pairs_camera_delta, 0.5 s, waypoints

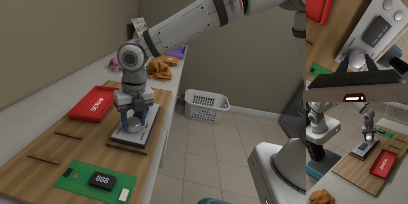R -63 70 521, -7 85 52, 89 -18 42, 50. Camera 1258, 7 -85 -52

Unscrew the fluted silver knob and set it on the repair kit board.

position x=+1 y=-2 z=-1 rotation rx=+3.4 ry=-36.6 rz=-22.3 grip=-9
